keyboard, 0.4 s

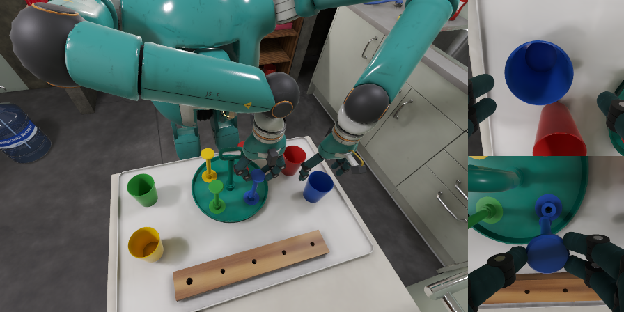R 77 466 296, 0 100 0, 96 1 28, 29, tips 0 -24 145, 12 22 146, -12 23 147. L 255 505 332, -1 100 0, -96 -1 -28, 88, tips 0 53 145, 12 -52 147, -12 -52 147. Base. Camera 628, 3 80 60, 100 -4 0

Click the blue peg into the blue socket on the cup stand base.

R> w11 x15 L> d9 f3 s4
